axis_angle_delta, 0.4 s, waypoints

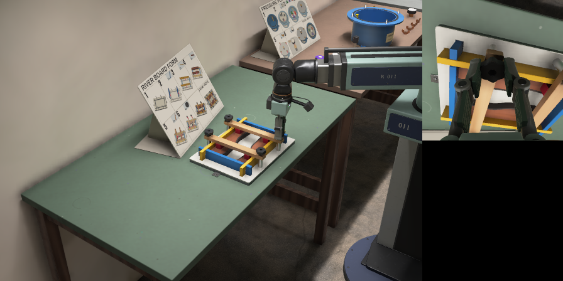R 286 -431 85, -1 0 -100, 96 27 0, 28. Base. Camera 1603 273 994, -67 -51 -54, -60 80 -1

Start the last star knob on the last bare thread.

position: 0.0 -0.1 0.0; rotation: 0.00 0.00 -1.00 58.0; gripper: 0.0
base: 0.0 0.0 0.0
